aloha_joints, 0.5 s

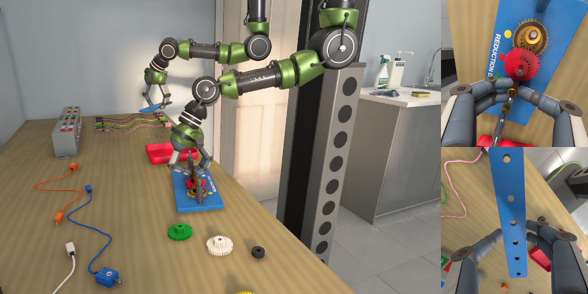R joints 20 -11 105 -15 -58 -156, 424 -368 145, -2 1 -100, -77 64 2, 33, tips 0 -26 145, 12 25 146, -12 25 146. L joints -20 -6 83 -18 -47 -152, 427 123 35, -12 4 -99, 99 2 -12, 5, tips 0 12 129, 12 -11 130, -12 -10 130. Torso joints 835. Base. Camera 649 807 374, -38 -86 -33, -92 40 2
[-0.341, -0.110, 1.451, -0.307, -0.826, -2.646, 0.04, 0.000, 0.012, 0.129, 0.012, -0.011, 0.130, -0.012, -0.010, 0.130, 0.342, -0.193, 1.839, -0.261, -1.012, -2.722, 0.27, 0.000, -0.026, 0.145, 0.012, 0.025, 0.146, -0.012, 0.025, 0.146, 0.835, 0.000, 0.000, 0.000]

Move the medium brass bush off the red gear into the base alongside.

[-0.342, -0.127, 1.530, -0.297, -0.889, -2.659, 0.08, 0.000, 0.015, 0.129, 0.012, -0.014, 0.130, -0.012, -0.013, 0.130, 0.342, -0.194, 1.841, -0.261, -1.013, -2.723, 0.15, 0.000, -0.006, 0.138, 0.012, 0.008, 0.141, -0.012, 0.009, 0.141, 0.835, 0.000, 0.000, 0.000]
